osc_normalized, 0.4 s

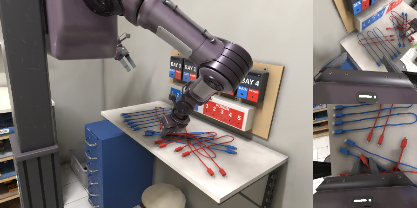R 396 -47 19, 7 56 -83, 99 -12 0, 26. L 450 356 241, 44 -44 -79, -71 -71 0, 110. Base. Camera -198 -737 453, 58 75 -31, 80 -59 5

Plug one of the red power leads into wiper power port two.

[0.194, -0.013, 0.197, -0.004, 0.000, -0.180, 0.53, 0.001, 0.000, -0.001, 0.000, 0.000, 0.000, -1.00, 0.000, 0.000, 0.000]
